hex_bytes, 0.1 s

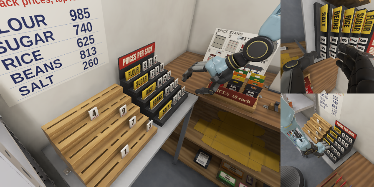R 260 392 596, -51 77 39, -60 -64 48, 64, tips 0 -44 176, 30 43 178, 0 43 178, -30 43 178. Camera 1364, 0 61 80, 100 -1 0

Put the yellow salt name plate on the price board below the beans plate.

7297FC7998008008006E98007D880180082C800800830800800831807
